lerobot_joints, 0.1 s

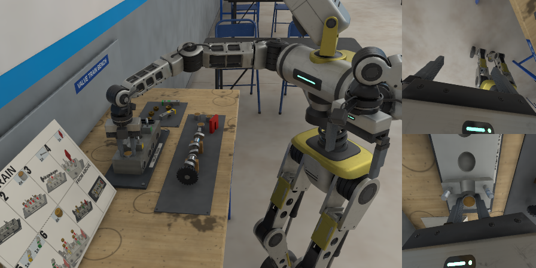R joints 93 29 -112 47 -74 77 -50, 596 -295 79, 0 0 -100, -91 42 0, 28. L joints 14 112 16 131 -54 97 -136, 257 311 292, 0 0 -100, 0 -100 0, 110. Torso joints 438. Base. Camera 833 748 745, -38 -77 -50, -89 46 -4
{"right_j1.pos": 93.2, "right_j2.pos": 29.3, "right_j3.pos": -112.1, "right_j4.pos": 47.0, "right_j5.pos": -73.6, "right_j6.pos": 77.0, "right_j7.pos": -49.6, "right_grip.pos": 26, "left_j1.pos": 13.9, "left_j2.pos": 111.6, "left_j3.pos": 15.7, "left_j4.pos": 131.4, "left_j5.pos": -54.1, "left_j6.pos": 96.9, "left_j7.pos": -136.0, "left_grip.pos": 100, "t1.pos": 438.4, "forward.pos": 0.0, "left.pos": 0.0, "turn_left.pos": 0.0}

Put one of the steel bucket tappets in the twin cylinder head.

{"right_j1.pos": 93.3, "right_j2.pos": 29.3, "right_j3.pos": -112.1, "right_j4.pos": 47.1, "right_j5.pos": -73.6, "right_j6.pos": 77.0, "right_j7.pos": -49.6, "right_grip.pos": 39, "left_j1.pos": 13.9, "left_j2.pos": 111.6, "left_j3.pos": 15.7, "left_j4.pos": 131.4, "left_j5.pos": -54.1, "left_j6.pos": 96.9, "left_j7.pos": -136.0, "left_grip.pos": 100, "t1.pos": 438.4, "forward.pos": -0.3, "left.pos": 0.0, "turn_left.pos": 0.0}
